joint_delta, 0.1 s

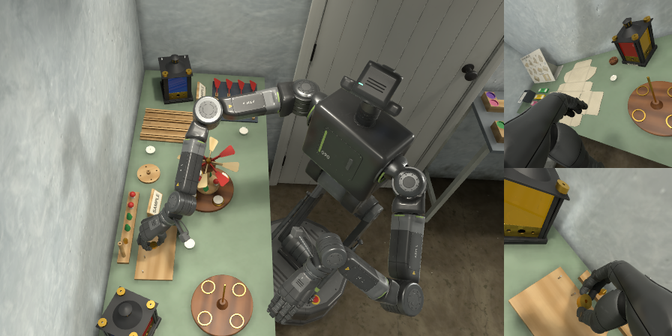R joints 88 31 -115 71 55 -53 84, 634 -244 102, 1 0 -100, 92 -38 1, 17, tips 15 31 124, 24 63 125, 6 63 125, -10 43 56, -22 42 51. L joints 56 39 -37 116 44 -103 45, 485 205 286, 0 0 -100, -100 0 0, 96, tips 15 12 123, 21 -106 124, 4 -106 125, -13 -107 122, -28 -104 102. Torso joints 362. Base. Camera 939 374 1521, -45 -37 -81, -74 67 10

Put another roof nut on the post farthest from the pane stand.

R545595479610486480522485t501511497i499493498m500495498r500499500l500500500 L502499500500500499500500 T499 B500500500
